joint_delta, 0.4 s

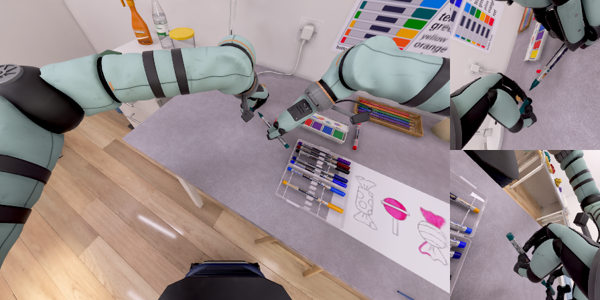R joints 102 76 -71 107 147 -72 -57, 539 -136 73, 23 13 -96, -46 89 1, 1, tips 15 29 90, 15 47 91, 5 37 55. L joints 115 35 -76 86 87 -69 40, 638 -78 72, 22 13 -97, -54 84 -1, 2, tips 15 -28 91, 16 -48 92, 5 -37 56. Torso joints 63. Base. Head 0 33. Camera 290 -1 386, 55 0 -84, 0 -100 0

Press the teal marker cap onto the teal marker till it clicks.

R513474492465534446499499t500503499i500497498m500500500 L523493469520457491539498t500497499i500503499m500500500 B500500500
